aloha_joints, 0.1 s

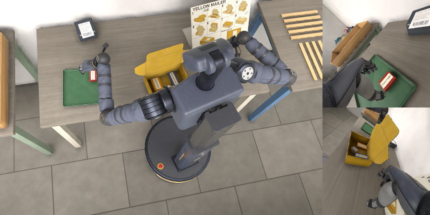R joints -41 59 34 138 85 -69 -31, 302 -298 178, -2 0 -100, 56 83 -1, 49, tips 15 3 125, 15 90 126, 6 44 74, -10 40 66, -21 39 60. L joints 21 36 -17 99 7 -94 66, 546 400 100, 0 0 -100, -60 -80 0, 67, tips 15 -6 124, 21 -87 125, 4 -88 125, -13 -88 122, -27 -89 109. Torso joints 741. Base. Camera -282 426 1534, 29 -20 -94, -42 -90 6
[0.367, 0.635, -0.295, 1.731, 0.115, -1.645, 1.159, 0.69, 0.015, -0.006, 0.124, 0.021, -0.087, 0.125, 0.004, -0.088, 0.125, -0.013, -0.088, 0.122, -0.027, -0.089, 0.109, -0.714, 1.022, 0.600, 2.410, 1.486, -1.197, -0.540, 0.51, 0.015, 0.003, 0.125, 0.015, 0.090, 0.126, 0.006, 0.044, 0.074, -0.010, 0.040, 0.066, -0.021, 0.039, 0.060, 0.741, 0.000, 0.000, 0.000]

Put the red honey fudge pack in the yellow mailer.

[0.422, 0.576, -0.303, 1.653, 0.037, -1.718, 1.251, 0.69, 0.015, -0.006, 0.124, 0.021, -0.087, 0.125, 0.004, -0.088, 0.125, -0.013, -0.088, 0.122, -0.028, -0.091, 0.109, -0.714, 1.023, 0.599, 2.409, 1.486, -1.197, -0.540, 0.51, 0.015, 0.003, 0.125, 0.015, 0.091, 0.126, 0.006, 0.044, 0.074, -0.010, 0.040, 0.066, -0.021, 0.039, 0.060, 0.741, 0.000, 0.000, 0.000]
